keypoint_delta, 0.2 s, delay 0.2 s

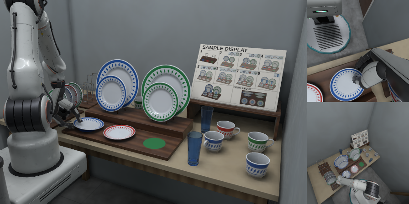R -373 556 1191, 64 75 17, -73 66 -16, 15, tips 21 49 176, 34 84 178, 8 85 177, -14 58 91, -31 56 84. Base. Camera 1367, 0 35 94, 100 -1 0

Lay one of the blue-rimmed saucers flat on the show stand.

R471487492497503500504497501t500500500i500500500m500500500r500499503l501500500
